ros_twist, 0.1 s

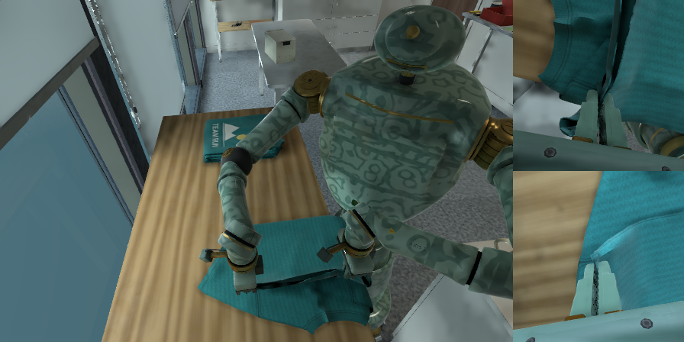R 559 -138 903, 0 0 -100, -73 -68 0, 3. L 377 55 903, -1 1 -100, -73 -68 0, 5. Base. Camera 803 113 1617, -57 -46 -68, -59 80 -4

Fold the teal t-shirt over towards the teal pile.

right_twist: {linear: {x: -0.023, y: -0.014, z: 0.072}, angular: {x: 0.00, y: 0.00, z: 0.00}}
right_gripper: {position: 0.005}
left_twist: {linear: {x: -0.023, y: -0.017, z: 0.076}, angular: {x: 0.00, y: 0.00, z: 0.00}}
left_gripper: {position: 0.000}
cmd_vel: {linear: {x: 0.000, y: 0.000}, angular: {z: 0.00}}
